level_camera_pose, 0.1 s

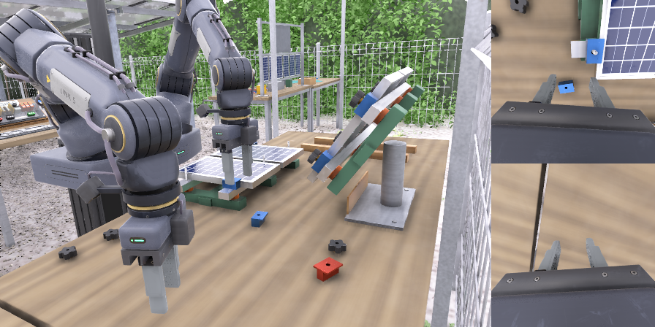R -124 299 421, 0 100 0, 13 0 99, 43. L -30 261 786, 0 100 0, 59 0 81, 56. Base. Camera 362, -2 29 96, 100 5 0
R469575355500600500513500599043 L493565447500600500559500581056 B500500500

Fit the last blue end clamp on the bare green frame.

R469574356500600500513500599043 B503483517
